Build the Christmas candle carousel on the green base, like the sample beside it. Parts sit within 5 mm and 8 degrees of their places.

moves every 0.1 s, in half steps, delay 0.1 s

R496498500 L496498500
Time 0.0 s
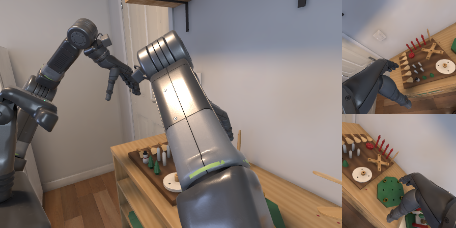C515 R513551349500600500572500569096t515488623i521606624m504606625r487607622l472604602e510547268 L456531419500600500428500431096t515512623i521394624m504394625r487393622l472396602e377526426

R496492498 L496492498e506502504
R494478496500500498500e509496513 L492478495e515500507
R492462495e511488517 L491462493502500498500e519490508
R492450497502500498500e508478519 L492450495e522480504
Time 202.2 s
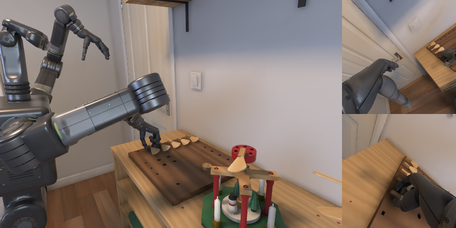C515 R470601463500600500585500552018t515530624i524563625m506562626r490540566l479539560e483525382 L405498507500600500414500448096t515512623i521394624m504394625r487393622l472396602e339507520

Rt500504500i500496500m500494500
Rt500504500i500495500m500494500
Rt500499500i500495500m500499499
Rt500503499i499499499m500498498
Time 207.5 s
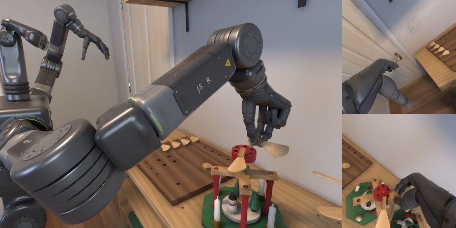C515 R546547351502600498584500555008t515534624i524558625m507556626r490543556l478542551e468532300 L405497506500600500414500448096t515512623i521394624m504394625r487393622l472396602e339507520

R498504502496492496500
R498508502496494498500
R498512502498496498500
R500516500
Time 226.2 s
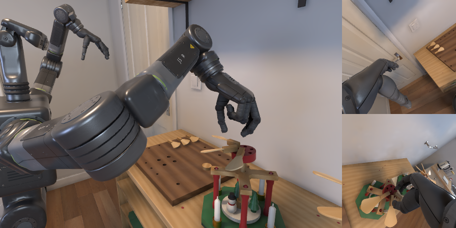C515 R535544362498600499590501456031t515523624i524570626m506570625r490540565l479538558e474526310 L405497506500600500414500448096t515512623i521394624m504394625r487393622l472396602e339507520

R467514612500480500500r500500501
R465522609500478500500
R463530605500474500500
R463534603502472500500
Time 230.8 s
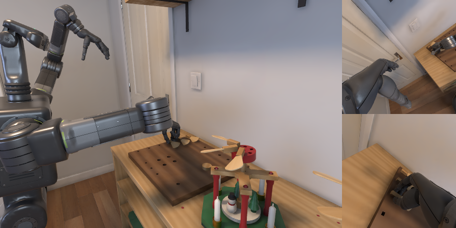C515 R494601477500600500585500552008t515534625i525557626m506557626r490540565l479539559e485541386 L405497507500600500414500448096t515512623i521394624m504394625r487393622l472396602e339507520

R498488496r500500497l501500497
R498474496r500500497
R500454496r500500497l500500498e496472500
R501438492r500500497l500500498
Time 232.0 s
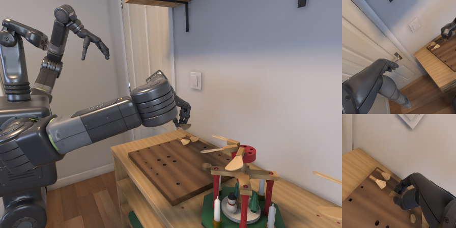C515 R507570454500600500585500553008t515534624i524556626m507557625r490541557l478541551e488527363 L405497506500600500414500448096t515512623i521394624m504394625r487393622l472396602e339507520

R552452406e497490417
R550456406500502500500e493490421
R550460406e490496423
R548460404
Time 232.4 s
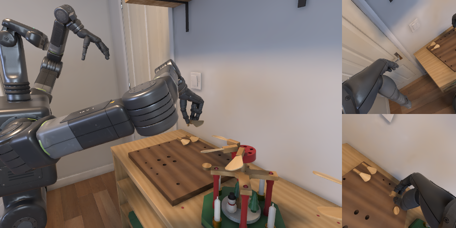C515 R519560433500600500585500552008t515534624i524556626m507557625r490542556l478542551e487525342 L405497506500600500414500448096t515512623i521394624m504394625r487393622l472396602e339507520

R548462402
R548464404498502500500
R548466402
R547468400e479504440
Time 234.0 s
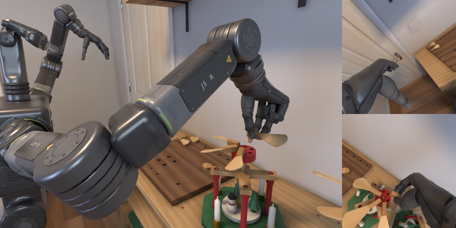C515 R547546352500600500586500551008t515534624i524556626m507557625r490542556l478542551e470535302 L405497506500600500414500448096t515512623i521394624m504394625r487393622l472396602e339507520

R497506492
R498500500
R500498502
hold
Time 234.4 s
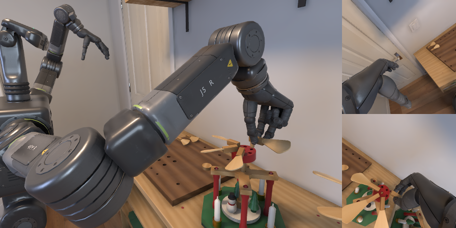C515 R547547351500600500586500551008t516534624i524556626m506557625r490543556l478542551e470536301 L405497506500600500414500448096t515512623i521394624m504394625r487393622l472396602e339507520

hold
hold
R498498504
R498498506
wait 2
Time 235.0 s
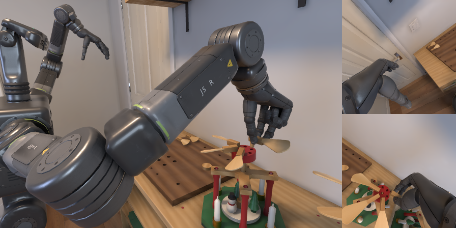C515 R547547351500600500586500551008t516534624i524556626m506557625r490543556l478542551e470536302 L405497506500600500414500448096t515512623i521394624m504394625r487393622l472396602e339507520

hold
R498502500502502502500
R498504500502502504500
R498504498503502506500
R498504500503502506500
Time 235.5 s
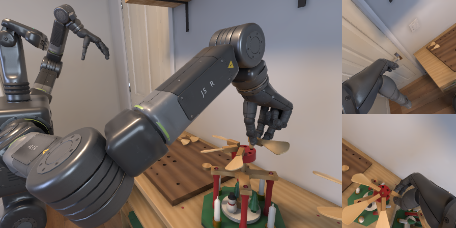C515 R547547351498600501587502550008t516534624i524556626m506557625r490543556l478542551e470536302 L405497506500600500414500448096t515512623i521394624m504394625r487393622l472396602e339507520

R498506500504502504500
R498506500502502504500t502512497i498491497m500496499
R498508500
R498510502
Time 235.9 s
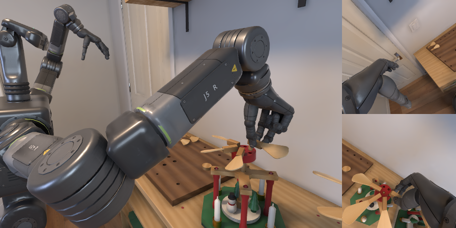C515 R546549351494600503587504548008t516534624i525556626m506557625r490543556l478542551e470536302 L405497506500600500414500448096t515512623i521394624m504394625r487393622l472396602e339507520

R498512502
R498512500
R500508500
hold
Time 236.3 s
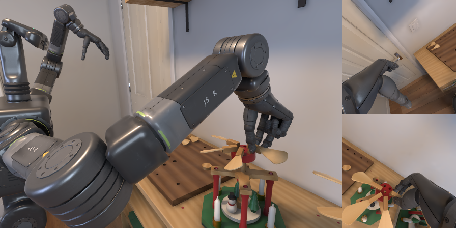C515 R546552351494600503587504548008t516534625i525556626m506557626r490543556l478542551e470537301 L405497506500600500414500448096t515512623i521394624m504394625r487393622l472396602e339507520

hold
hold
R498498500500504500500
R496500500500510500500
R494506498500518500500
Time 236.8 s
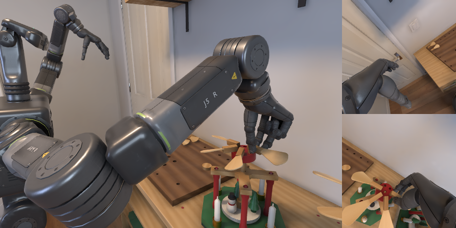C515 R546552351494600503588504547008t516534625i525556626m506557626r490543556l478542551e469538300 L405497506500600500414500448096t515512623i521394624m504394625r487393622l472396602e339507520

R494510498500524498500
R492508497500530500500
R490502497500536500500
R488500497500538500500
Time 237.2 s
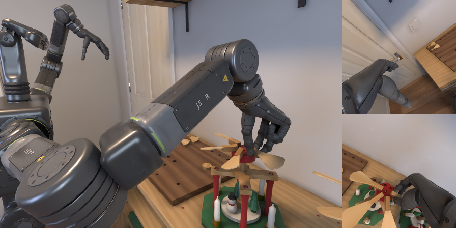C515 R545554350495600504595504530008t515534625i525556626m506557626r490543556l478542551e468539299 L405497506500600500414500448096t515512623i521394624m504394625r487393622l472396602e339507520

R488498497500538500500e494496496
R486498499500538500500e496492498
R486498501500538500500
R486498501498538500500
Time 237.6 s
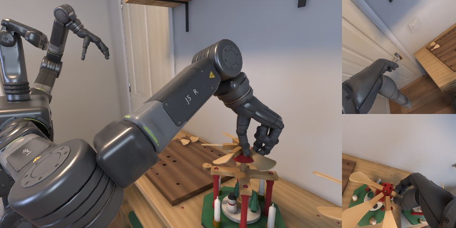C515 R543554350497600506600503503008t515534625i525556626m506557626r490543556l478542551e467538298 L405497506500600500414500448096t515512623i521394624m504394625r487393622l472396602e339507520

R488498501498538500500
R488498503500538500500
R488498503500538500500
R488498505500538500500
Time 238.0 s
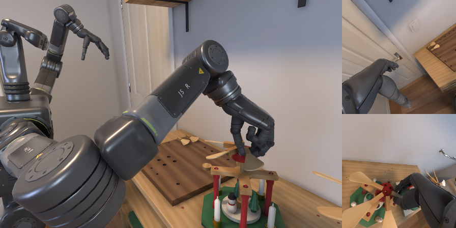C515 R541554350498600506598503479008t515534625i525556626m506557626r490543556l478542551e468537299 L405497506500600500414500448096t515512623i521394624m504394625r487393622l472396602e339507520

R488498505500538502500
R490498505500534502500
R492498505500528500500
R494498503500520500500t503513496
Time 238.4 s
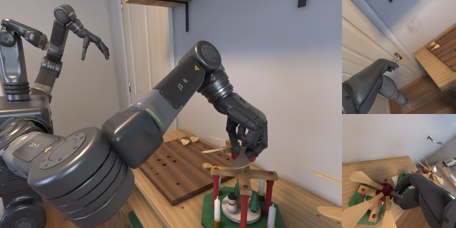C515 R538554350499600506588503454008t515534625i525556626m506557626r490543556l478542551e471536302 L405497506500600500414500448096t515512623i521394624m504394625r487393622l472396602e339507520

R494498501500512500500
R496498502500506500500
hold
hold
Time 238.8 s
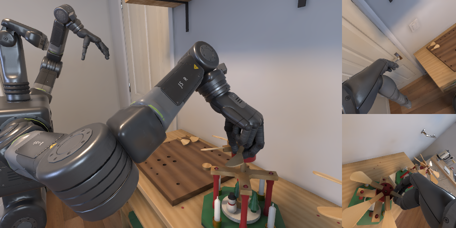C515 R537554351500600507583503444008t515534625i525556626m506557626r490543556l478542551e472535304 L405497506500600500414500448096t515512623i521394624m504394625r487393622l472396602e339507520

R500498500
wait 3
R500502502t502506499i499496499m500498499
R500504502t499500500i500499500m500499500
R498504500t500499500i500501500m500501500
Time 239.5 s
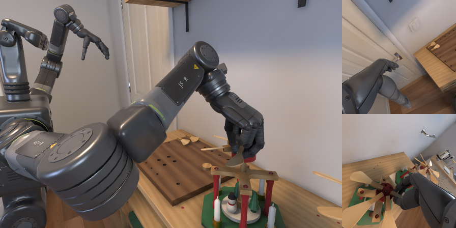C515 R537554351500600506583503444008t516534625i525556626m506557626r490543556l478542551e472535304 L405497506500600500414500448096t515512623i521394624m504394625r487393622l472396602e339507520

Rt500499500i500502500m500502500
Rt500499500i500503500m500503500
Rt500498500i500503500m500503500
Rt500493500i501514500m500508500r500498503l500498503
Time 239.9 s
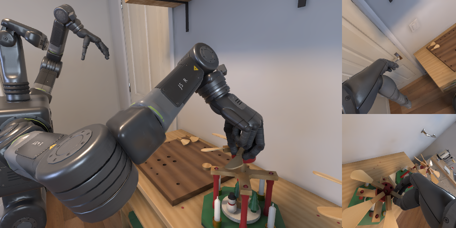C515 R537555351500600507583503444012t515532625i525558626m506559626r490543556l478542551e471535303 L405497506500600500414500448096t515512623i521394624m504394625r487393622l472396602e339507520

R500498502t500491499i501517499m500510499r500497504
R500488502t500494499i500515497r500498506l501498506
R500476502i498507498m500504500l500500504
R498460504i498498500l501500502e503478510
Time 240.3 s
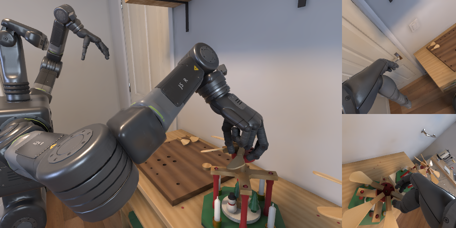C515 R537554351500600506583503444032t515524624i525573625m506569625r490540560l478540554e472535304 L405497506500600500414500448096t515512623i521394624m504394625r487393622l472396602e339507520

R495452512i499495501r500500502l500500502
R489454535500498500500r500500502
R485464563498496500500r500500502
R479478589498490500500r500500502l500500501
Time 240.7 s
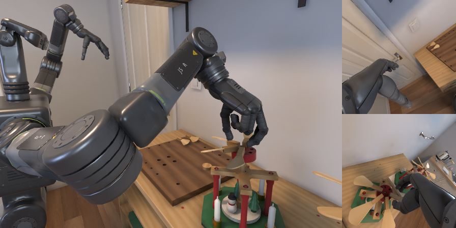C515 R536546354500600507583503445032t515523624i524571625m506570626r490540564l478540558e473531307 L405497506500600500414500448096t515512623i521394624m504394625r487393622l472396602e339507520

R473494602498484500500
R471506610500478500500l501500501e520478548
R471516608500476500500
R471522604500474500500
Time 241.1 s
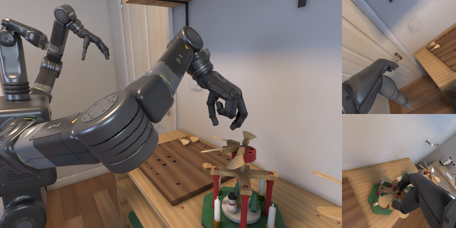C515 R532544374500600505589503454032t515523624i524570625m506570626r490540566l478540559e478526317 L405497506500600500414500448096t515512623i521394624m504394625r487393622l472396602e339507520

R471530604498472500500l500499501
R471534602498468498500
R472538600500468498500e516500546
R474542600500466500500
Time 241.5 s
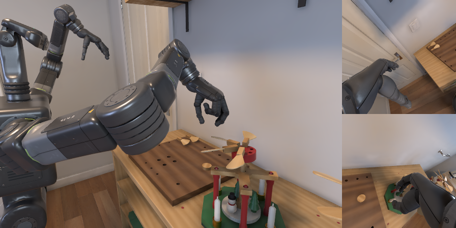C515 R526550396499600504596502472032t515523624i524570625m506570626r490540566l479539560e483525328 L405497506500600500414500448096t515512623i521394624m504394625r487393622l472396602e339507520

R474542598500466500500
R474544598500466500500
R474546598500466498500
R476546598500466498500e513514561
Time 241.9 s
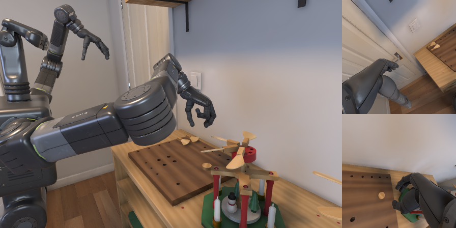C515 R521559417499600503600501496032t515523624i524570625m506570626r490540566l479539560e486527339 L405497506500600500414500448096t515512623i521394624m504394625r487393622l472396602e339507520

R476546596500466498500e509510559
R476548594498466500500
R474548594498468500500
R476550594500470498500
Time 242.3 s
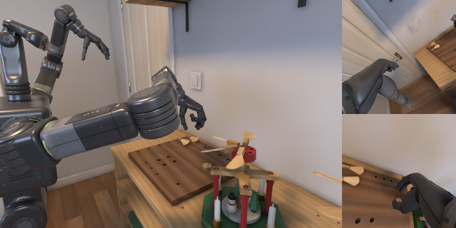C515 R516570437499600501598501521032t515523624i524570625m506570626r490540566l479539560e489529352 L405497506500600500414500448096t515512623i521394624m504394625r487393622l472396602e339507520

R476548594502472498500
R478548594500474498500e496524576
R478546594500476498500e489520577
R478548596500478500500e485526585
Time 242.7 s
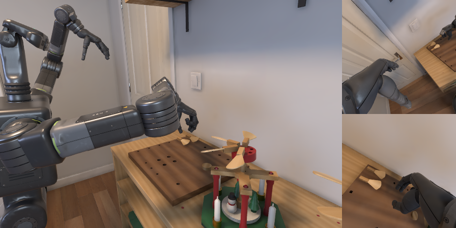C515 R511582460500600500590501543032t515523624i524570625m506570626r490540566l479539560e488536372 L405498507500600500414500448096t515512623i521394624m504394625r487393622l472396602e339507520

R478544593500482500500e479526583
R481546585e475528580
R486534571502496498500e474522570
R490528547
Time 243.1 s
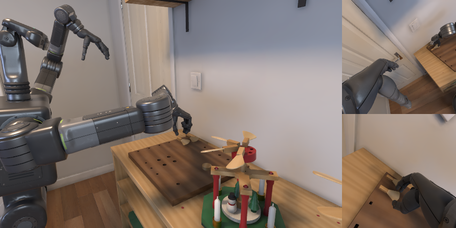C515 R508590477499600499586501552032t515523624i524570625m506570626r490540566l479539560e485540385 L405497507500600500414500448096t515512623i521394624m504394625r487393622l472396602e339507520

R494516528
R497506510
hold
hold
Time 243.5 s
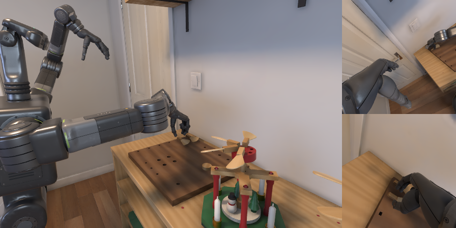C515 R506595485500600500585500552032t515523624i524570625m506570626r490540566l479539560e482543392 L405497507500600500414500448096t515512623i521394624m504394625r487393622l472396602e339507520

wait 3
R500498496
R501498494
R501498494
hold
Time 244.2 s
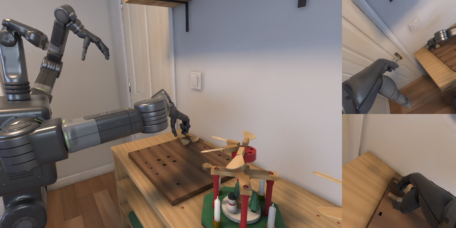C515 R506595485500600500585500552032t515523624i524570625m506570626r490540566l479539560e482543392 L405497507500600500414500448096t515512623i521394624m504394625r487393622l472396602e339507520

hold
hold
R498508498t500504500i500496500m500495499
R498520498m500495499
R498528496t500504500i500496500m500495500
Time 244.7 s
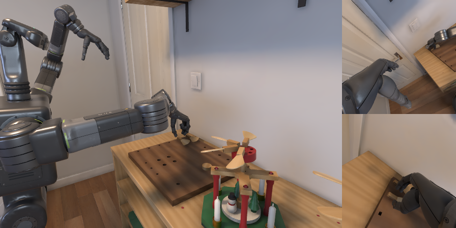C515 R506596485500600500585500552028t515525624i524568625m506568625r490540566l479539560e482544392 L405497507500600500414500448096t515512623i521394624m504394625r487393622l472396602e339507520

R498526496t500503500i500496500m500496500
R498516496t500503500i500496500m500496500
R500504498t500503500i500496500m500495500
Rt500504500i500496500m500496500
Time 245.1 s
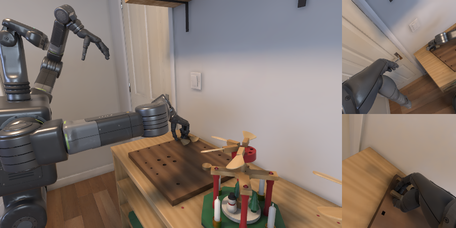C515 R506601484500600500585501552020t515529624i524564625m506563625r490540566l479539560e482546392 L405497507500600500414500448096t515512623i521394624m504394625r487393622l472396602e339507520

Ri500496500m500496500
R498498498t500504500i500496500m500495500
Rt500504500i500496500
Rt500502500i500496500m500498500
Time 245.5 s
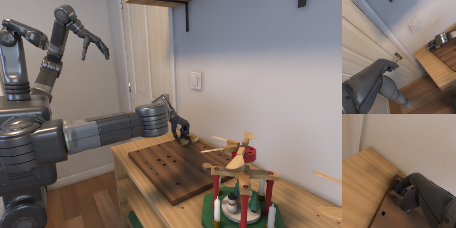C515 R506601485500600500585500552011t515532624i524559625m506558625r490540566l479539560e482546392 L405497507500600500414500448096t515512623i521394624m504394625r487393622l472396602e339507520

Rt500503499i499499499m500499499l500500499
R498496498t500507498i499497499m500497498r500500498l500501498
R498488498t501511496i499496498m500495497r500500497l501500497
R500474496t501510497i499495498l501501497
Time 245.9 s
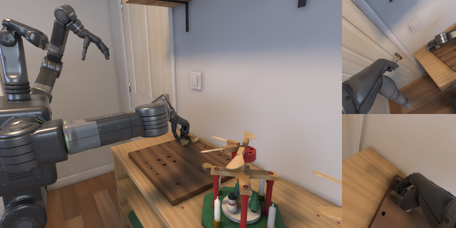C515 R506601485500600500585500552009t515533624i523558625m506557625r490540565l478539559e482546392 L405497507500600500414500448096t515512623i521394624m504394625r487393622l472396602e339507520

R500454496t501510497i499494498m499494498r500500497
R501440490r500500497l501500498e501466494
R506428472l500500498e508458477
R514428451r500500497l500500498e516462455
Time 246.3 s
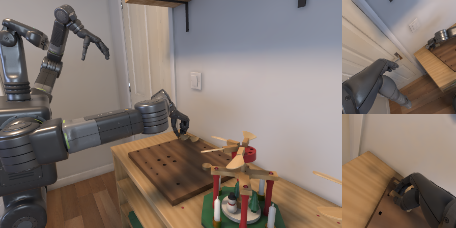C515 R506593484500600500585500552008t515534624i523558625m506556625r490540562l479540556e482542391 L405497507500600500414500448096t515512623i521394624m504394625r487393622l472396602e339507520

R524432428e522464432
R529436414r500501497l500501498
R532442404
R532446402
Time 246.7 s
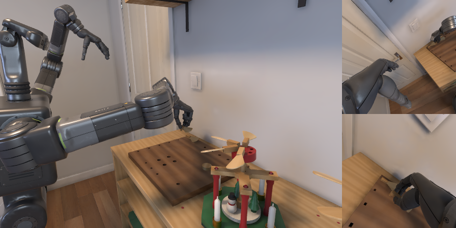C515 R511579471500600500585500552008t515534624i523557625m506556625r490540559l479540553e486534378 L405497506500600500414500448096t515512623i521394624m504394625r487393622l472396602e339507520

R534450401r499501499l500501498
R534452401
R537452397e502482410
R535454397500502500500t500510497r500501499
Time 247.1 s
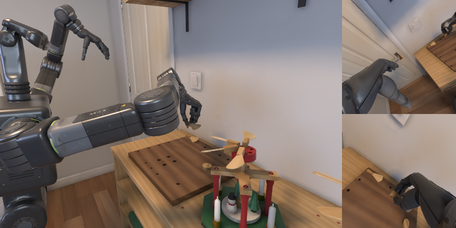C515 R518568448500600500585500552008t515534624i523557625m506556625r490542557l478541551e489531355 L405497507500600500414500448096t515512623i521394624m504394625r487393622l472396602e339507520

R535456397
R535460397
R535460399
R535460399
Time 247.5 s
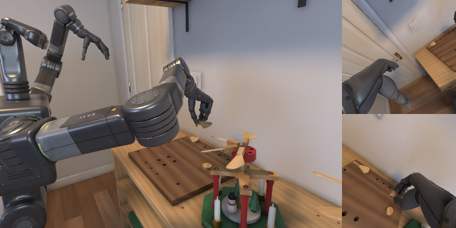C515 R525560430500600500586500551008t515534624i523557625m506556625r490542556l478541551e488530341 L405497506500600500414500448096t515512623i521394624m504394625r487393622l472396602e339507520

R533462394500502502500e480496430
R533464396
R533466394498502500500
R533466394
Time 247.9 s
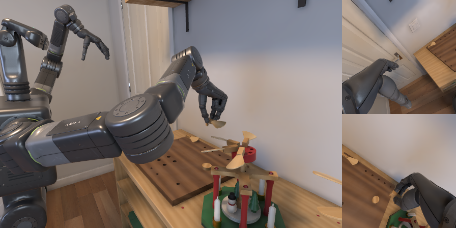C515 R532553409499600500586500551008t515534624i523557625m506556625r490542556l478541551e484530326 L405498506500600500414500448096t515512623i521394624m504394625r487393622l472396602e339507520

R531470394
R531472394500502500500
R531474392e474506452
R529478392e474504456
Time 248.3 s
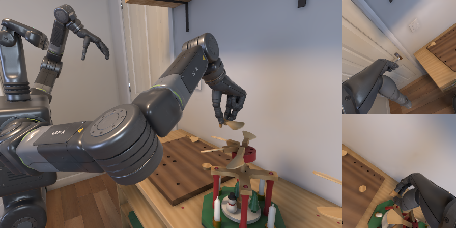C515 R539546384500600500587500550008t515534624i523557625m506556625r490542556l478541551e478533313 L405497506500600500414500448096t515512623i521394624m504394625r487393622l472396602e339507520

R527484390e473508458
R525490392
R520498403
R515506417
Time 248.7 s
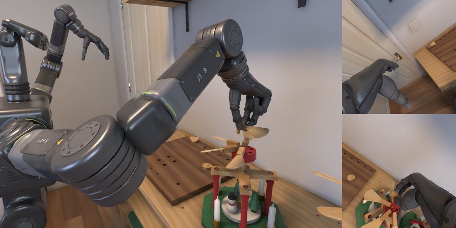C515 R544543364500600500587500550008t515534624i523557625m506556625r490542556l478541551e474534306 L405497506500600500414500448096t515512623i521394624m504394625r487393622l472396602e339507520

R507516442
R503516470
R499510490
R500502500
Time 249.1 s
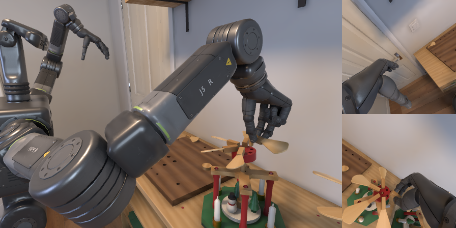C515 R546546351500600500587500550008t515534624i523557625m506556625r490542556l478541551e470537302 L405497506500600500414500448096t515512623i521394624m504394625r487393622l472396602e339507520

hold
hold
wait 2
R498498504
R498498506
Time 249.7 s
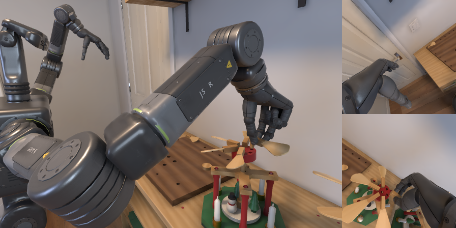C515 R546547350500600500587500550008t515534624i523557625m506556625r490542556l478541551e470537301 L405497506500600500414500448096t515512623i521394624m504394625r487393622l472396602e339507520

hold
hold
hold
R498500502500498500500
R498502502500496498500
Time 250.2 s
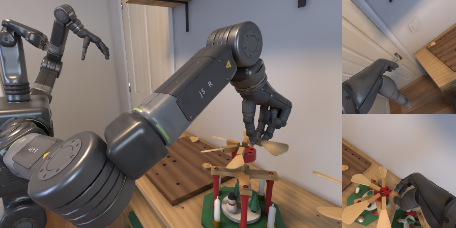C515 R546547351500600500587500550008t515534624i523557625m506556625r490542556l478541551e470537301 L405497506500600500414500448096t515512623i521394624m504394625r487393622l472396602e339507520

R500502502502492498500
R500500502502492498500t499510497r500501500
R500502502500492498500
R498504504500492498500
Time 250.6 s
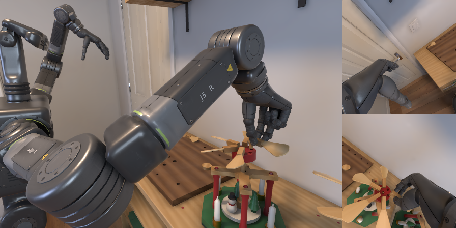C515 R546547351501600501584499554008t515534624i523557625m506556625r490543556l478541551e470538301 L405497506500600500414500448096t515512623i521394624m504394625r487393622l472396602e339507520

R498508502
R498512500500498500500
R500516500
R500514502
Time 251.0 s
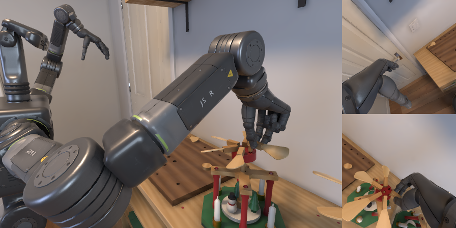C515 R546550351501600501582498557008t514534624i523557625m506556625r490543556l478541551e469539300 L405497506500600500414500448096t515512623i521394624m504394625r487393622l472396602e339507520

R500508502
hold
R498498502
hold
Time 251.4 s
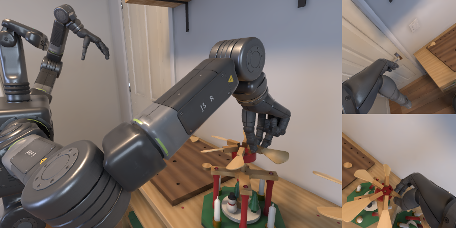C515 R546552352501600501582498557008t514534624i523557625m506556625r490543556l478541551e469540300 L405497506500600500414500448096t515512623i521394624m504394625r487393622l472396602e339507520

hold
hold
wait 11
Rt501510497m500494496
hold
